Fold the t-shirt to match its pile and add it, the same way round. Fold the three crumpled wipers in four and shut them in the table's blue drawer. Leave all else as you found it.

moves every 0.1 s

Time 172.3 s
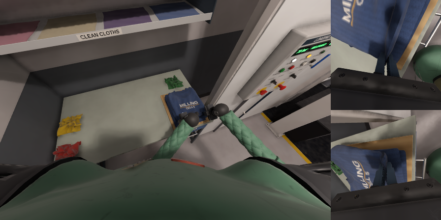C558 R579698365481590540531544416007e650651233 L531698348482590540530544415007e459683236 E500558

R499501499498499502500 L499501498498498502500
R500501498498498502500 L499501498498498502500
R500501497498498502507 L499501498498498502507
R500500497 L499500497
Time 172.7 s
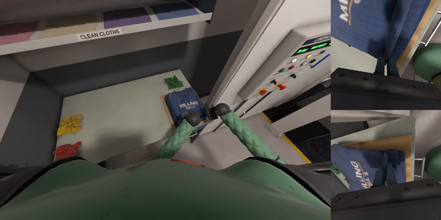C558 R579699364478590537531543415014e651650233 L531699347478590537531543415007e461682236 E500558

R500499497499500501515 L500500497499500501515
R500498496498500500500 L500499496498500500500e498500508
R500498496497500499508 L500499496497500499508e496500511
R500498496496500498500 L500499495495500498500e501499508
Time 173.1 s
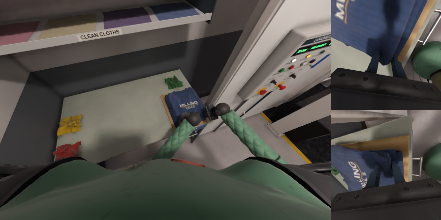C558 R580699363478591534531540414030e652650234 L531699346478591534531540414030e460683238 E500558

R500499495494500497508 L501499495494500497508e507499504
R501499494493500497500 L502498495494500497500e506499507
R501499493493500498508 L501499494493500498508e502500510
R501498494495500498500 L501499494494500498500e499500512
